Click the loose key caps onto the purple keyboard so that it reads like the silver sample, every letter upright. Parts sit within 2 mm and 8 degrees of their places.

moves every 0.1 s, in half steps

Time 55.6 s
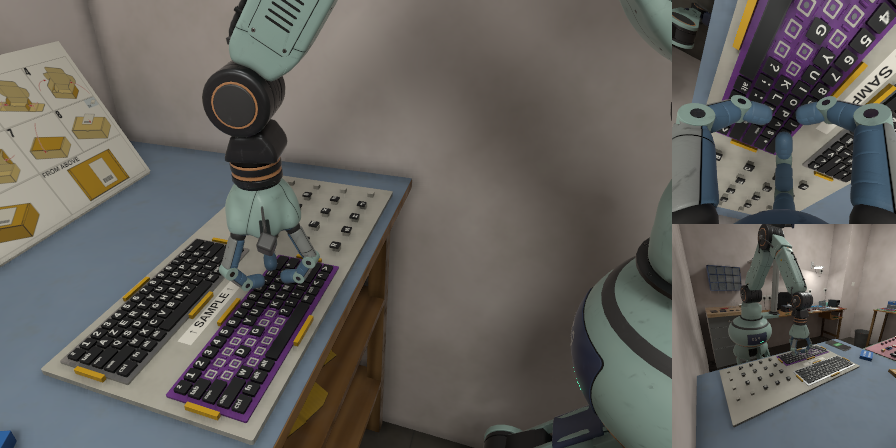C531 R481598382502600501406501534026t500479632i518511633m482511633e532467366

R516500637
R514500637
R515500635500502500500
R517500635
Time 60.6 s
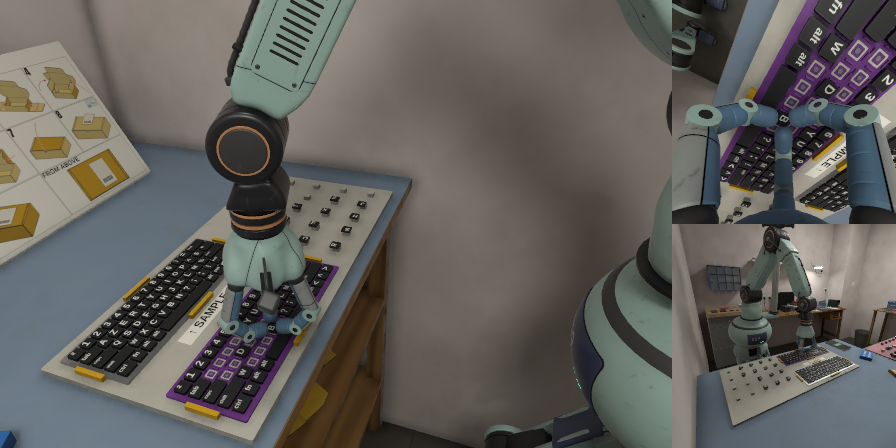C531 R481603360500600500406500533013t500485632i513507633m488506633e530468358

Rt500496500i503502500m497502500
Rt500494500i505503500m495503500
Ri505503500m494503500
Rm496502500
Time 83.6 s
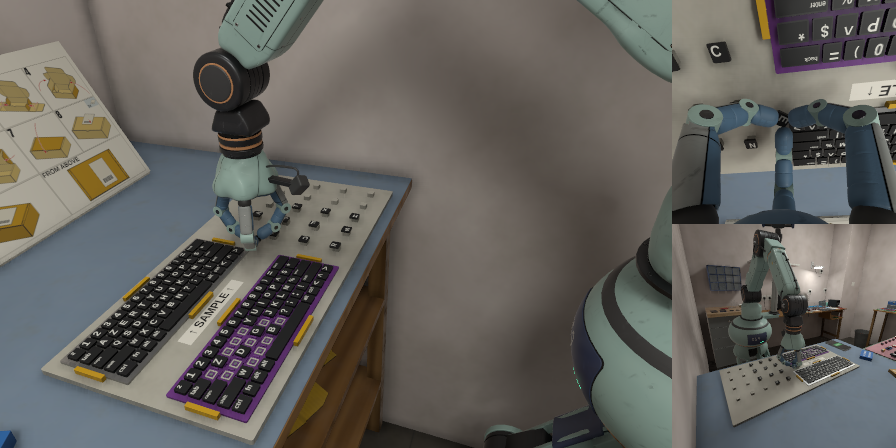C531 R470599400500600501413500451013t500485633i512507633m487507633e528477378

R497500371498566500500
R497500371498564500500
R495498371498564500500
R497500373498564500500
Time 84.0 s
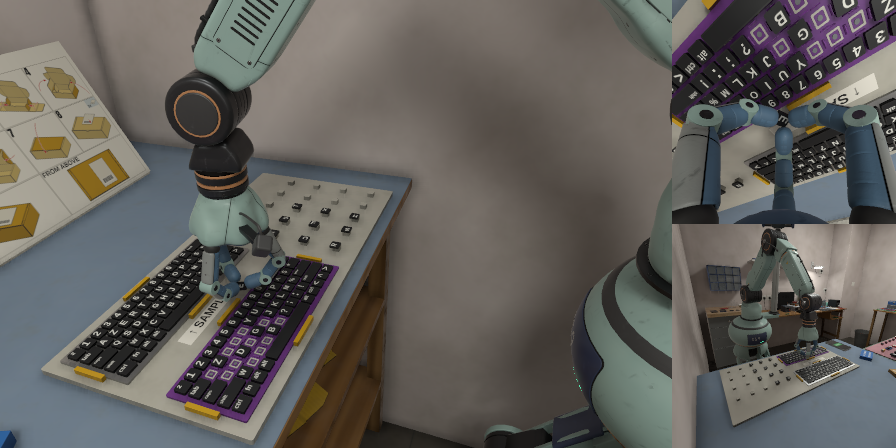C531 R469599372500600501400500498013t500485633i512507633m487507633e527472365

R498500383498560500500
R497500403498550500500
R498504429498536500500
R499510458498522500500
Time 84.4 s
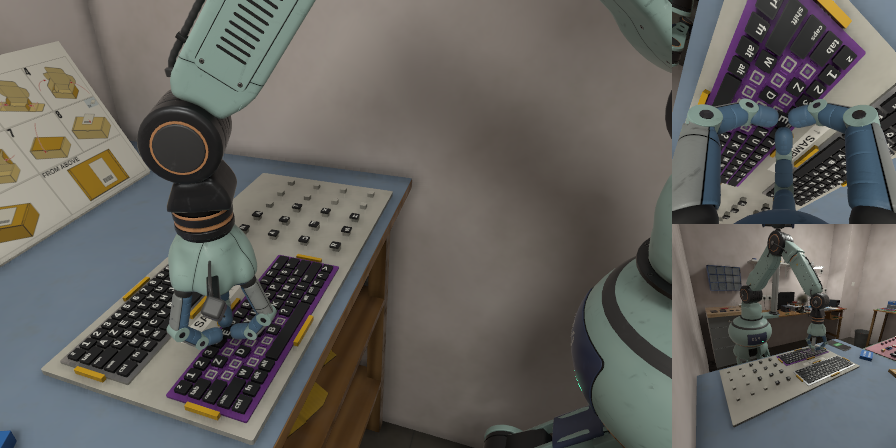C531 R469600353500600501405500530013t500485633i512507633m487507633e527472355

R498518480
R498522496
R500516502
hold
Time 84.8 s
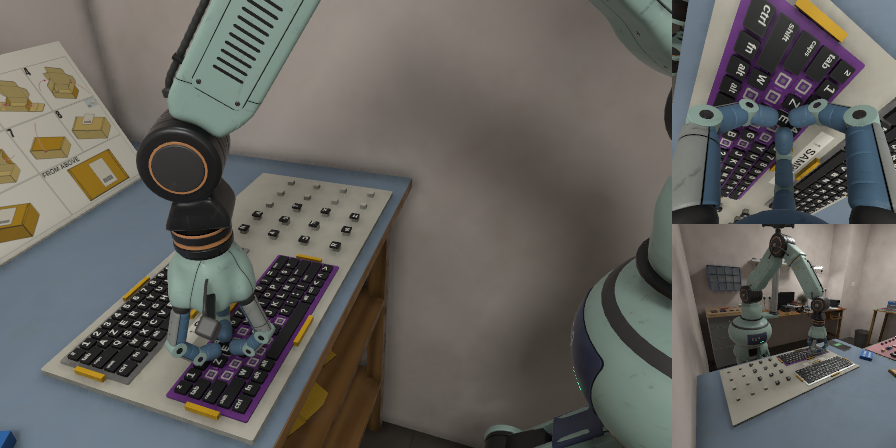C531 R469603352500600500405500532013t500485633i512507633m488507632e525474354

hold
hold
Rt500502499i497498498m503498498
Rt500500501i500500501m500499500
Rt500498500i502501500m498501500
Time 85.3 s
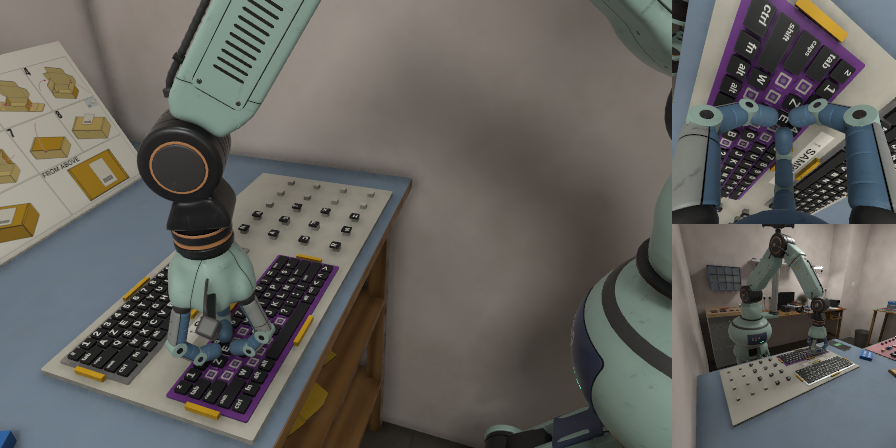C531 R469603352500600500405500532013t500485633i512507633m488507632e525474354

Rt500495500i504502500m496502500
Rt500494499i506504499m495503500
Rm496503500
Ri503502500
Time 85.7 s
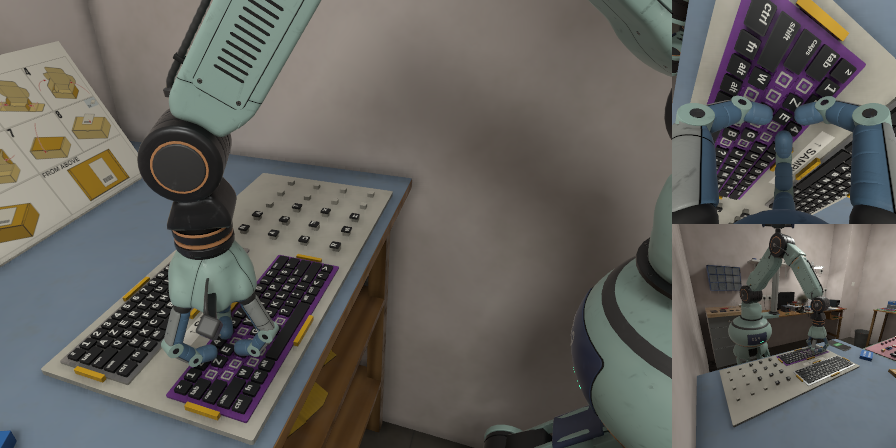C531 R469603352500600500405500532025t500479632i518510632m483510632e525474354

hold
hold
R500500500500502500500
hold
hold
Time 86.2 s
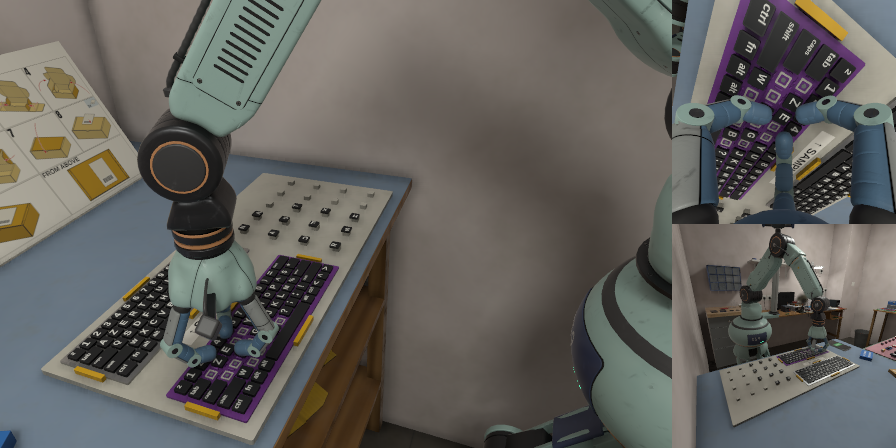C531 R469603352500600500406500533026t500479632i518510632m482510632e525474354

R500494500
R502490500
R507490505505500495500
R515492510512500487500
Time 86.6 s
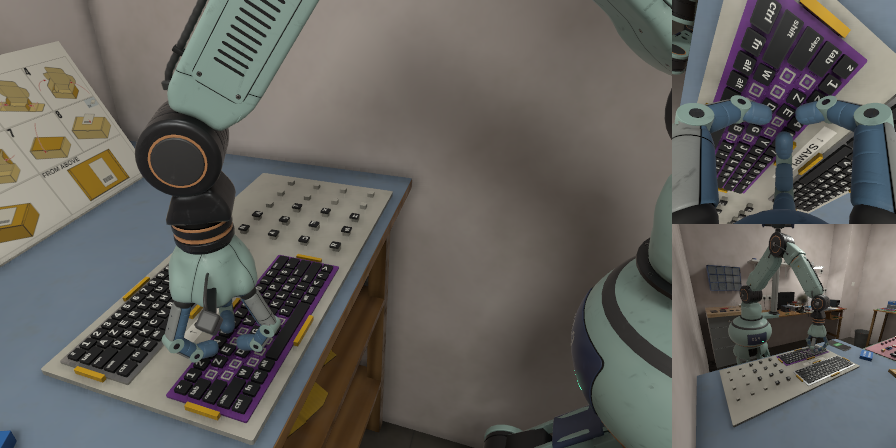C531 R470601353503600503406502533026t500479632i518510632m482510632e525473354

R518496514514500484500
R516500514514500485500
R511516507509500491500
R504528500
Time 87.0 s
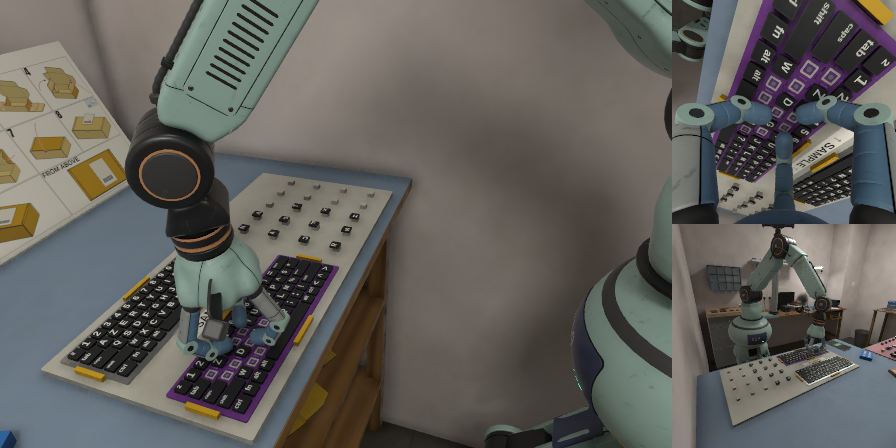C531 R473603355511599510406507534026t500479632i518510631m482511632e524475352

R500522500
hold
Ri502502504
Ri503502505
R504508502i503502506
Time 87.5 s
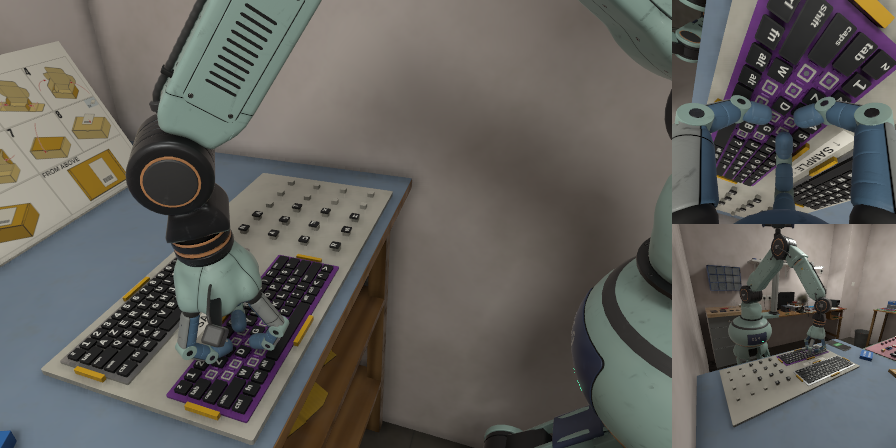C531 R473603355511599510406507534025t500479632i517509629m482511632e523476352

R504492502i503503506
R504474504500498498500i503503507
R504470519496500504500
R506474537493500507500i500499499
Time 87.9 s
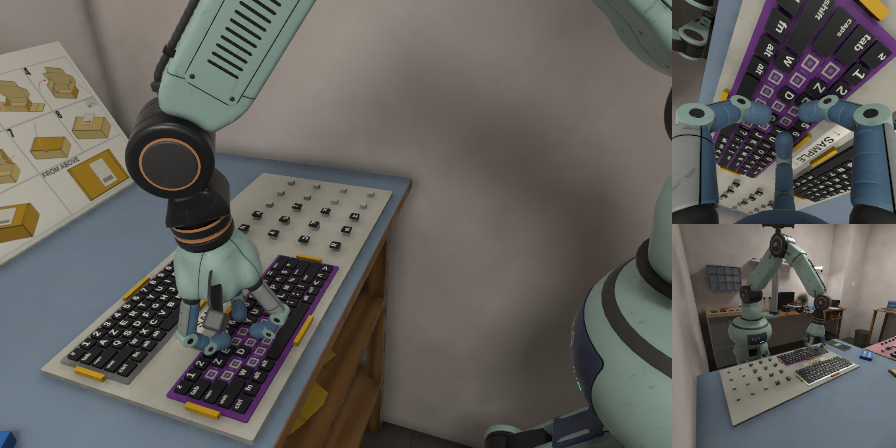C531 R473599356510599509406507533028t500479632i520512636m482511632e525473354

R510484572491500509500i498498497
R515494600491500511500
R517500615491502511500
R516500619493502509500
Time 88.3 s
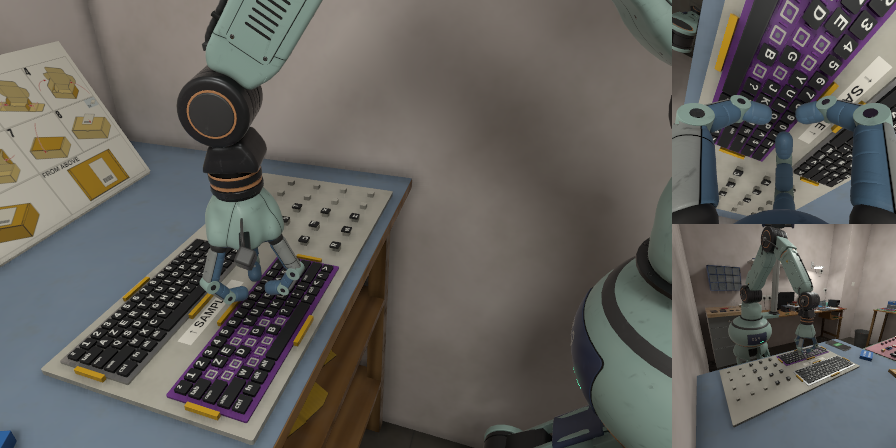C531 R476597372504600503406503533026t500479632i518510633m482511632e530469365

R516500623
R516500619500500502500
R516500619
R516500621
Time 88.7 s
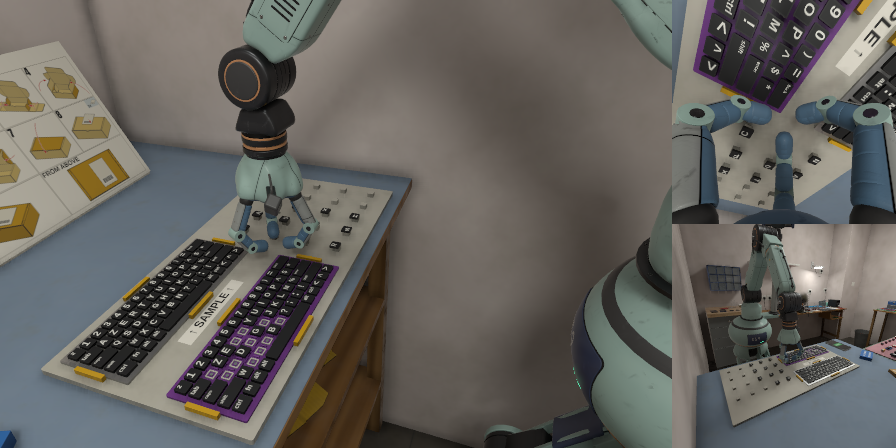C531 R480597402500600499406500534026t500479632i518510633m482511632e533471377

R516500619502502500500
R517500617
R514500608
R511502592
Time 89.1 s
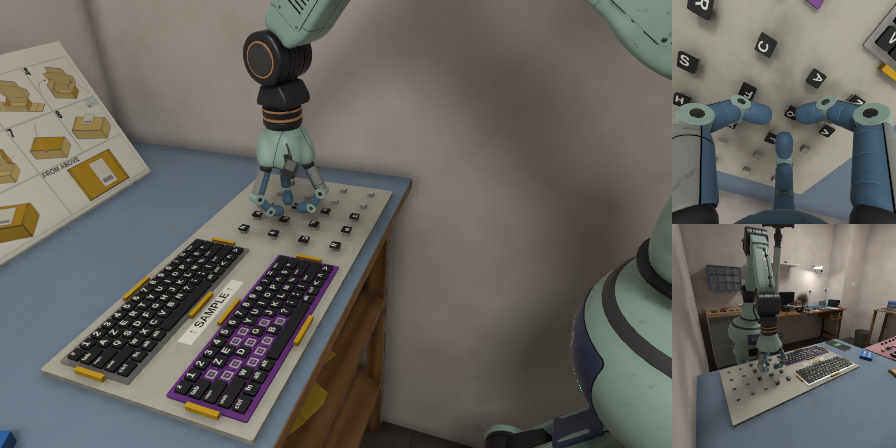C531 R483597427500600499406500535026t500479632i518510633m482511632e535476389

R509510563
R506520539
R504526519
R502524504
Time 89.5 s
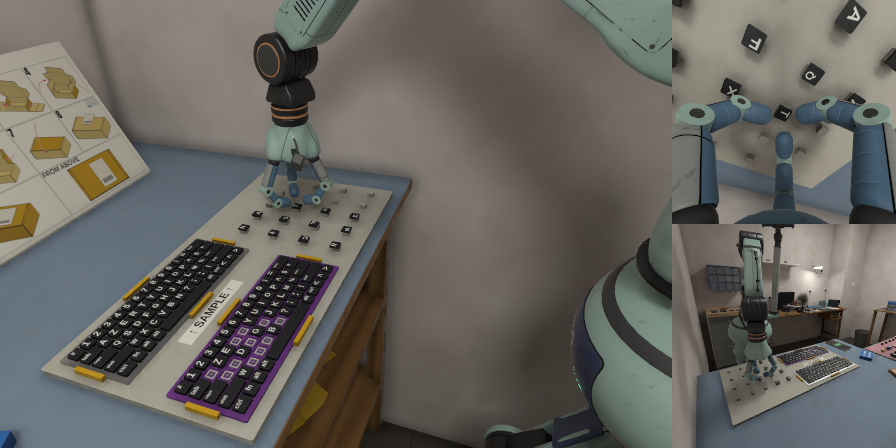C531 R484601437500600500406500535026t500479632i518510633m482511632e534480395

R500514500
hold
hold
R498500498t500505500i495497499m504498500
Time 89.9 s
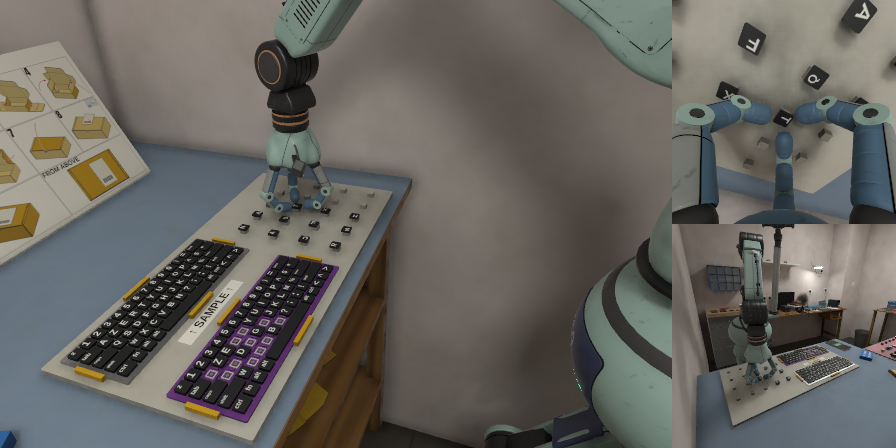C531 R484603437500600500406500535026t500479632i518510633m482510632e533481395

hold
R498500500i495497500m504498500
Rt500504500i496498500m504497500
Ri496498500m504497500
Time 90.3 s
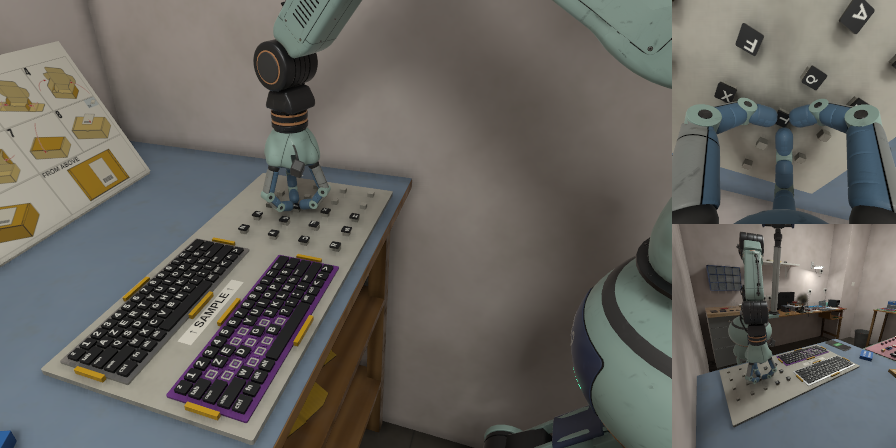C531 R484603437500600500406500535014t500485632i512507633m487508632e533481395

Rt500504500i496498500m504497500
Rt500500499i499499499m501499499
R500500500t500502498i496498497m504498497
R500490500t500504497i494496495m506497495
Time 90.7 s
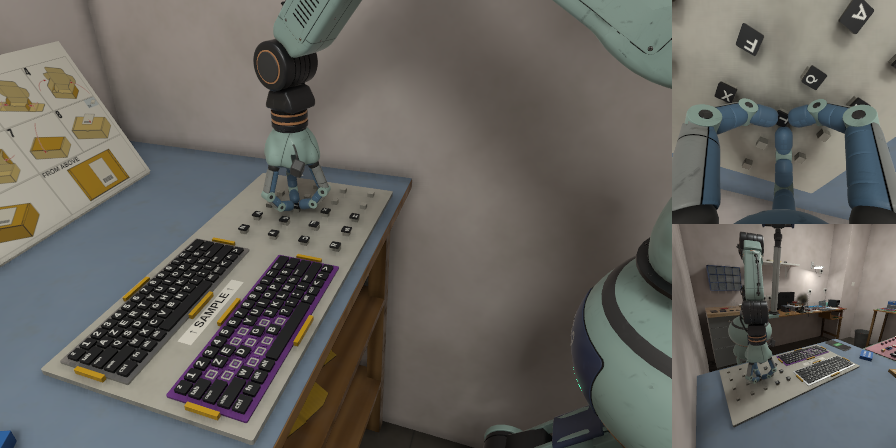C531 R484602437500600500406500535013t500485632i512507633m487507633e533481395

R500480496
R498482482
R493490459
R487496422
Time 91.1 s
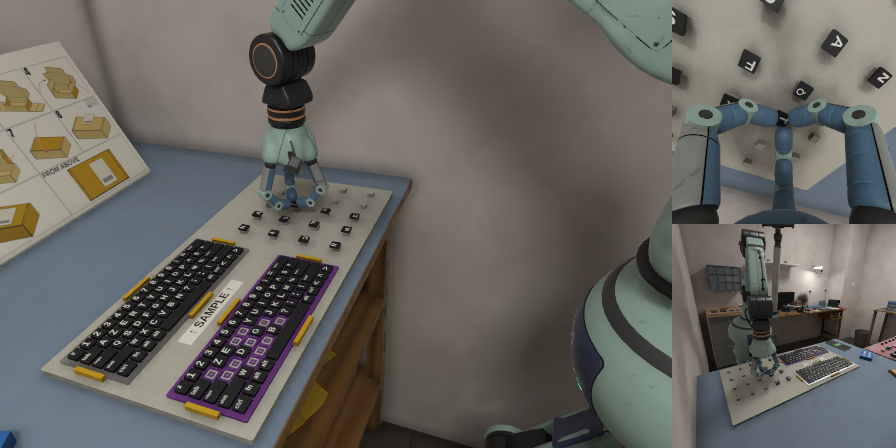C531 R483599430500600500406500535013t500485633i512506633m487507633e534478392

R482498393
R479498373
R479500369
R479500369498498500500
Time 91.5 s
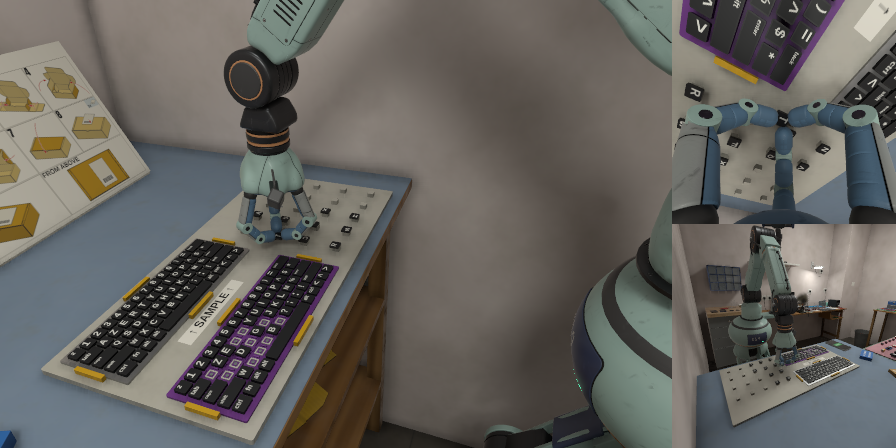C531 R479599403500600501406500534013t500485633i512506633m487507633e532473380

R479500367
R479498365
R479500369
R482500381
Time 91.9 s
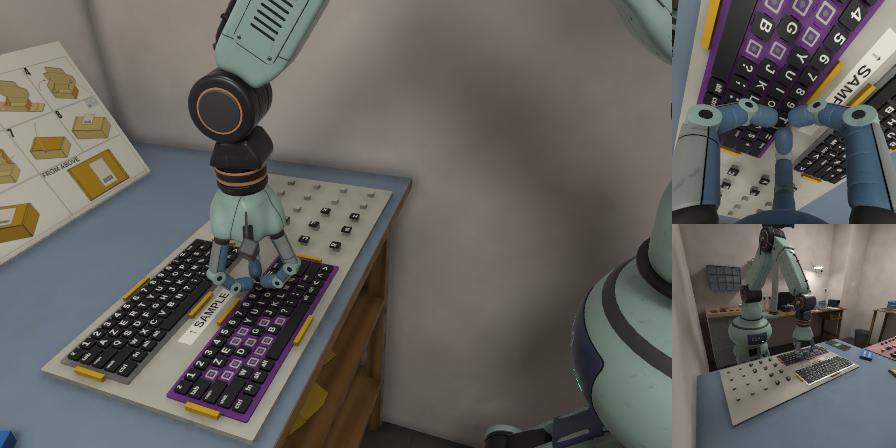C531 R474599374500600501406500534013t500485633i512506633m487507633e530470366

R484500397498498500500
R488504426
R493510455
R496518481
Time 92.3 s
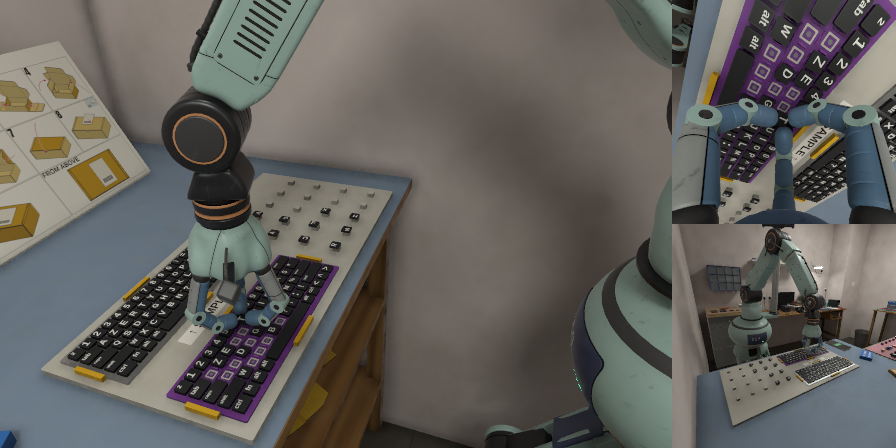C531 R472600360500600500406500533013t500485633i512506633m487507633e528471358

R498522496
R500514500
hold
hold
Rt500502498i495498496m503498497
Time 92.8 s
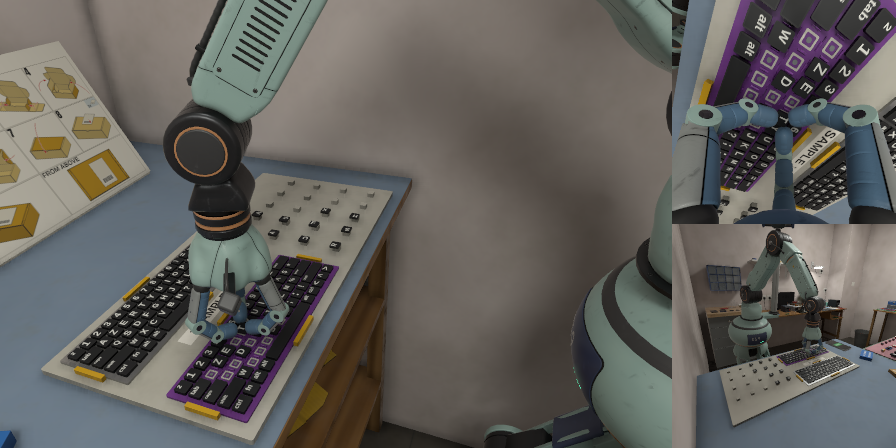C531 R472603360500600500406500533013t500485633i512506633m488507632e526472358

Ri496498497m503498498
Rt500501499i499499499m501499499
Rt500499500i501500500m499501500
Rt500497500i503502500m497502500
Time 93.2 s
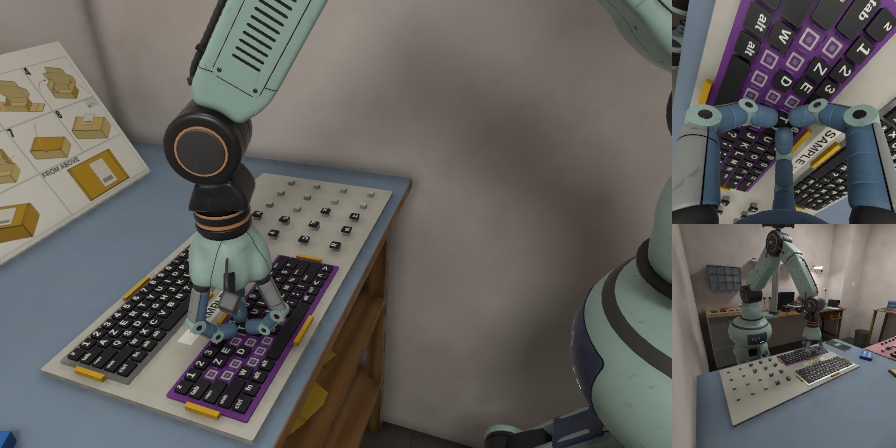C531 R472603360500600500406500533013t500485632i513507633m488507632e526472358

Rt500494500i505503500m495503500
Ri506504500m495503500
Ri504503500
Ri502501500
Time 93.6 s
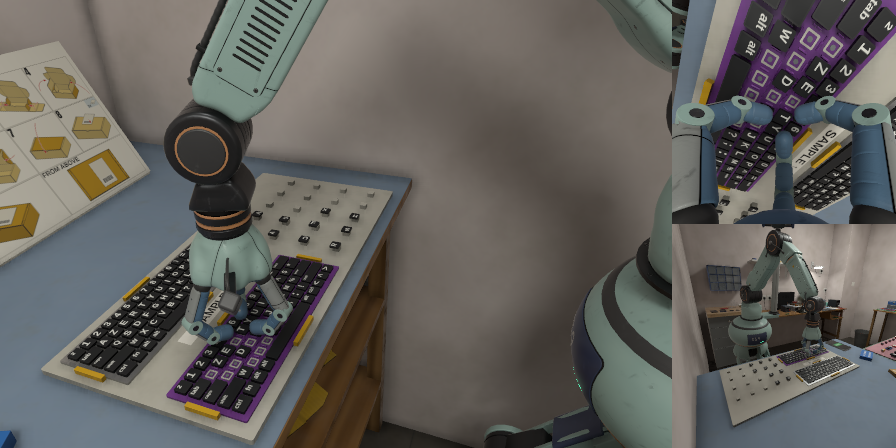C531 R472603360500600500406500533025t500479632i518510633m483510632e526472358

hold
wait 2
R500496500
R500490500500500498500
R507490505505500493500
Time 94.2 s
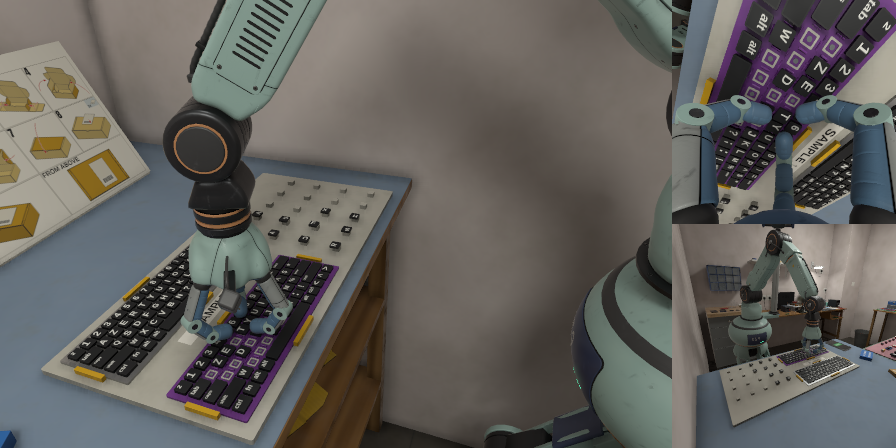C531 R472602360501600500406501533026t500479632i519510633m482511632e527472358

R515492512512500487500
R516496514514500485500
R516500514514500485500
R511516509509500491500
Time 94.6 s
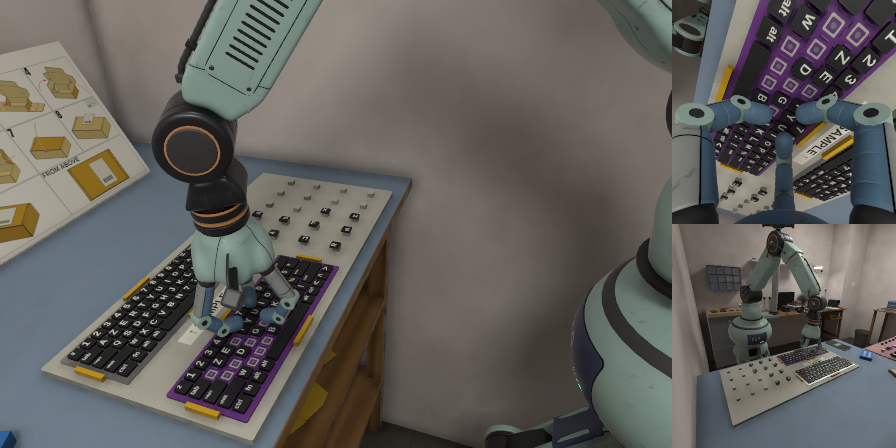C531 R475601363509599508406506533026t500479632i519510633m482511632e526473357

R504530502
R500522500
Ri501502503
hold
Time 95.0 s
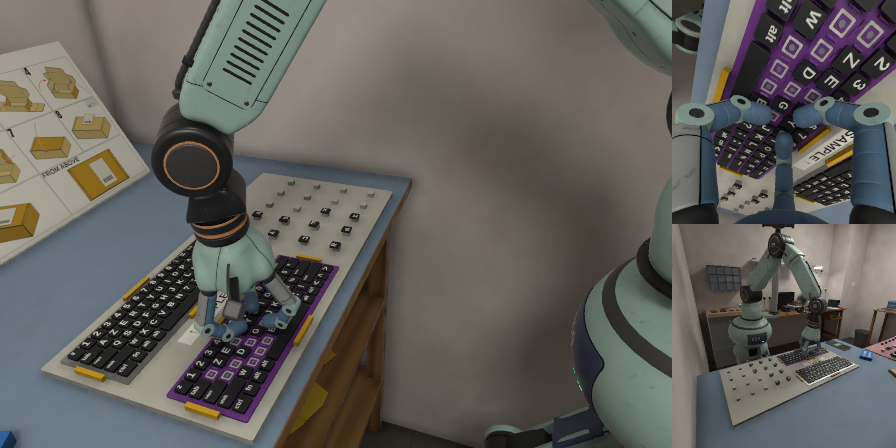C531 R476603363511599510406507533025t500479632i517509629m482511632e524475357

Ri502503505
R504508502i503503506
R504492502i503504507
R505476505500500498500i503504507
R508470517498500504500i503503504
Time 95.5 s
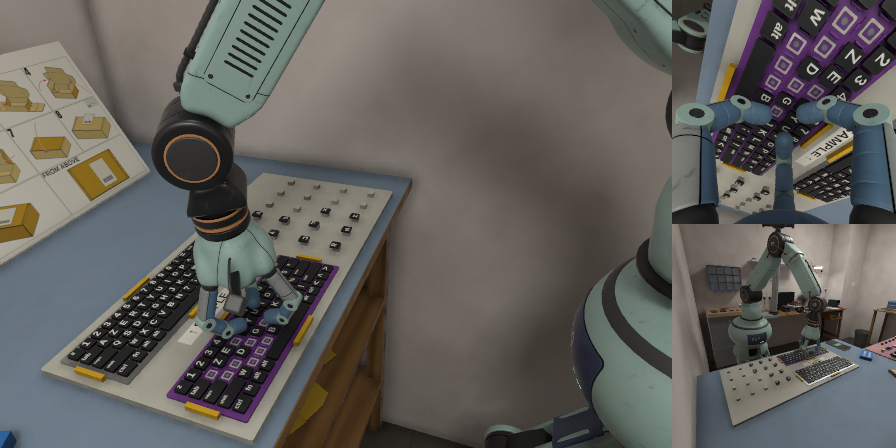C531 R476601364511599510406507533027t500479632i519512635m482511632e526473357

R512474538493500507500i500499499
R520486571491502509500i499498497
R529494598491502509500i498498497
R535498613491500511500
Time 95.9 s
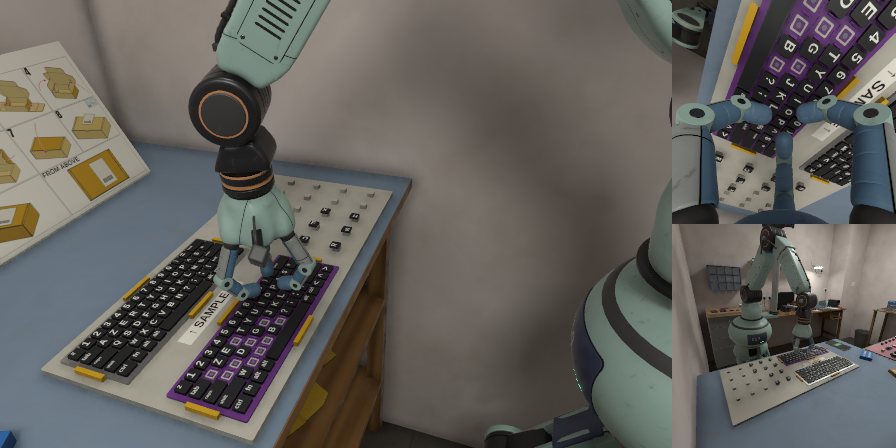C531 R480597378505600504406503534027t500479632i519511633m482511632e532468365

R538500619493500511500
R538500621495502505500
R537500619
R535500619
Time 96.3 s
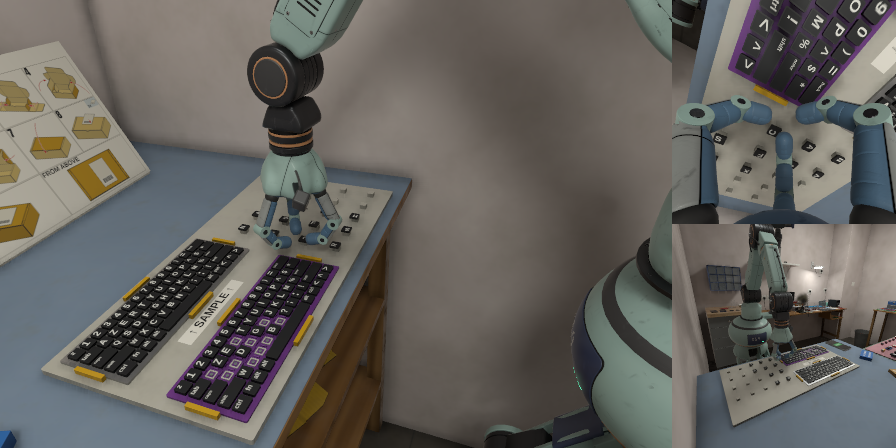C531 R489597404500600499406500534026t500479632i518510633m482511632e537467378

R535500615
R534500607502502500500
R528502590
R519510563
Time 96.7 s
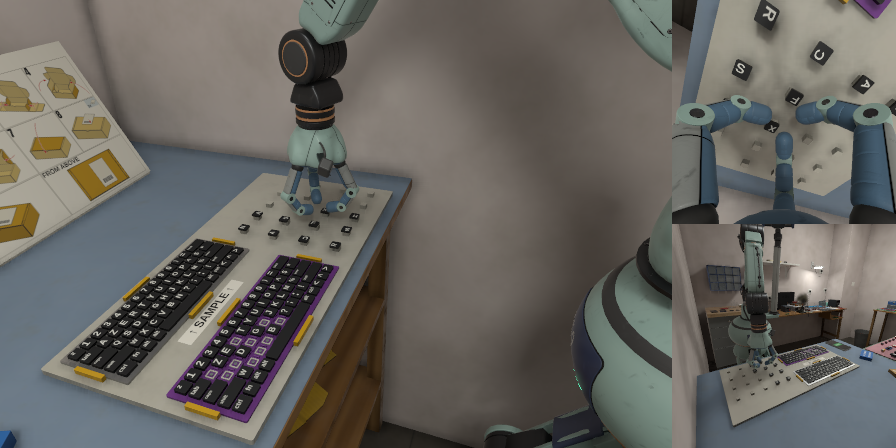C531 R496597427500600499406500535026t500479632i518510633m482511632e540470389

R512520538
R506524519
R502524504
R500514500
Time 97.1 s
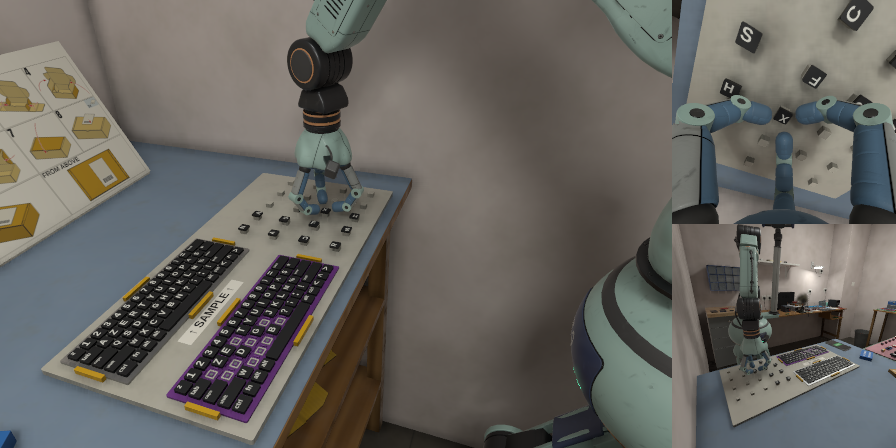C531 R497602432500600499406500535026t500479632i518510633m482511632e539474393

hold
R500500500
hold
Rt500504501i495497500m504498501
R498500500
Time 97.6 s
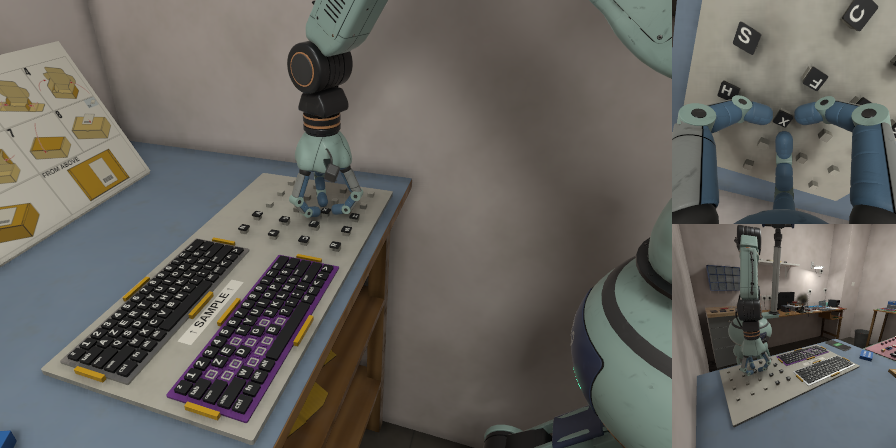C531 R497603432500600500406500535022t500481633i516509633m484510633e539474393

Rt500504500m504497500
Rt500504500i495497500m505497500
Rt500504500i495497500m505497500
Rt500504500i495497500m505497500
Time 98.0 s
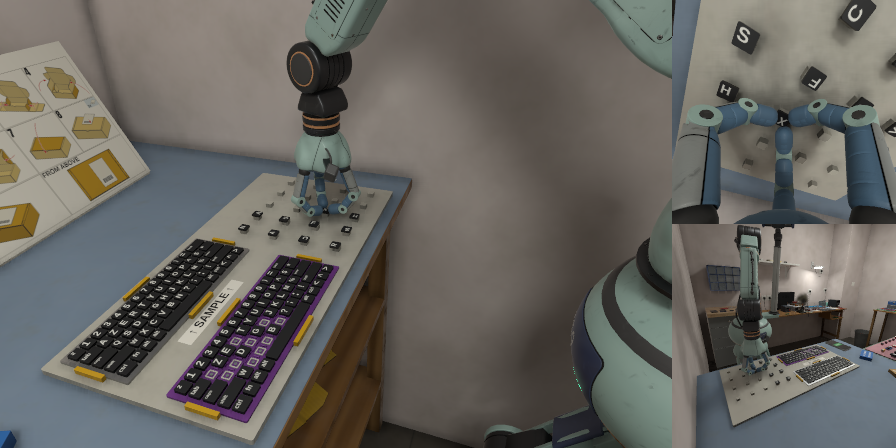C531 R497603432500600500406500535013t500484633i512507634m488507634e539474393

R500502500t500501499i498499498m502499498
Rt500503497i495497496m505497496
Ri495497495m505497495
hold
Rt500504497i494497496m506497496
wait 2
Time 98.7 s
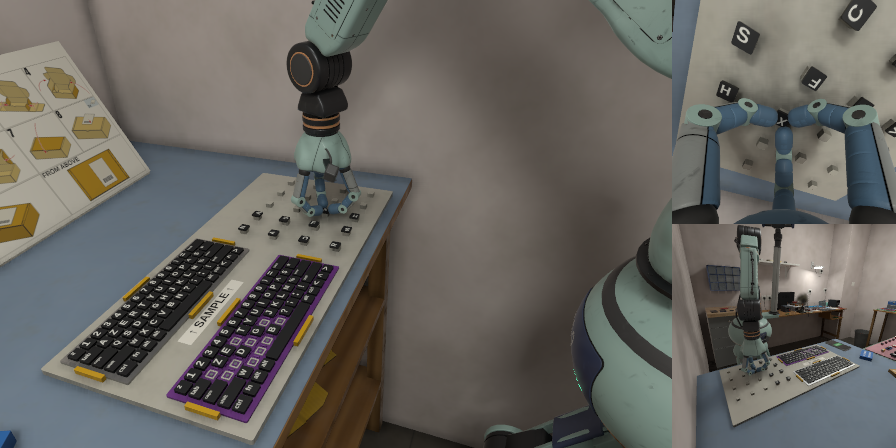C531 R497603432500600500406500535013t500484633i512506633m488507633e539474393

hold
R500500500
R500490500
R498480496500498500500
R496480481500490500500
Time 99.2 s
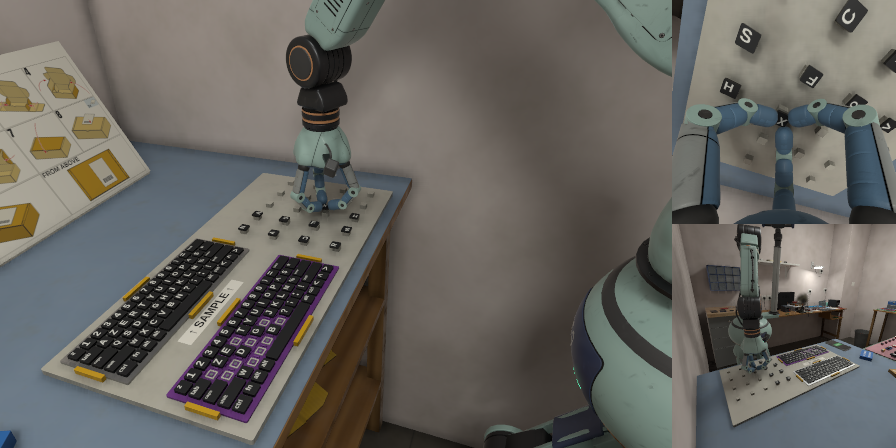C531 R497600431500600500406500534013t500484632i512506633m488507633e539473392

R490490461500480500500
R482496427500462500500
R476498398500446500500
R473500382500438500500
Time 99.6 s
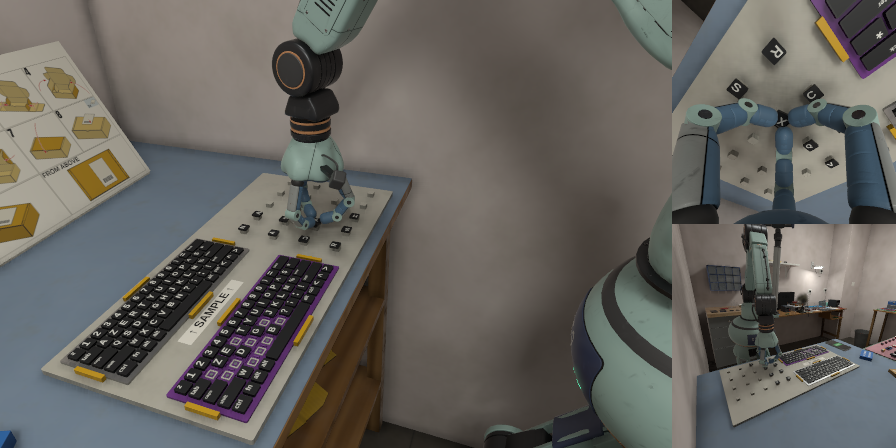C531 R493599414500600500400500502013t500484632i512506633m488507633e538469385

R470500376500434500500
R472500376500432500500
R470498376500432500500
R470500374498432500500
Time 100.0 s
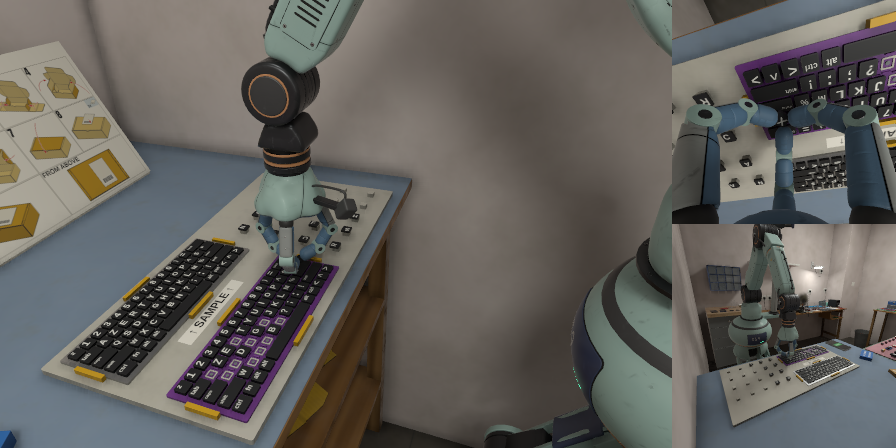C531 R486599387500600501412500453013t500484632i512506633m488507633e535466372

R472500376498434500500
R472500374498434500500
R472500376500434500500
R474500390500442500500
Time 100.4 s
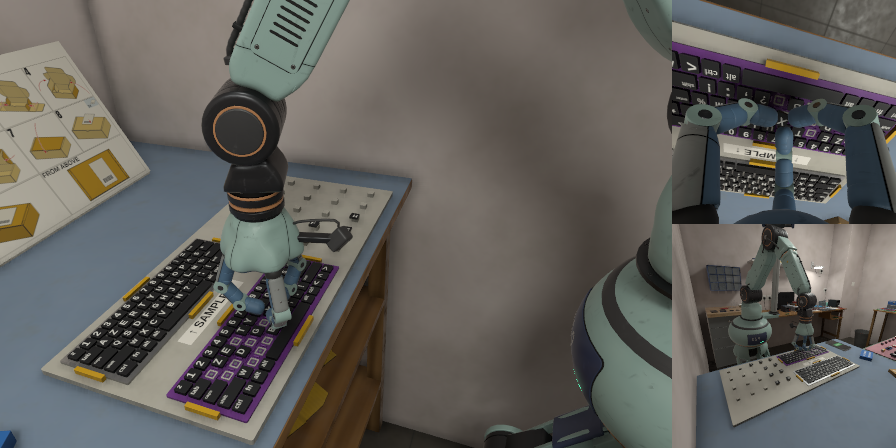C531 R480599360500600501445501416013t500484632i512506633m488507633e532466359

R477500403498450500500
R484504434498464500500
R490510461498478500500
R496518481498490500500
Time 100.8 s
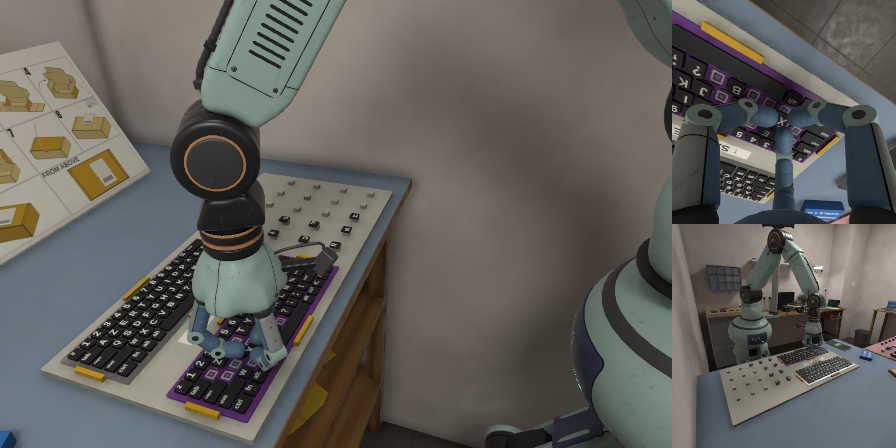C531 R477601347501600501467501406013t500484632i512506633m488507633e530468352

R498522496
hold
R500504500
hold
hold
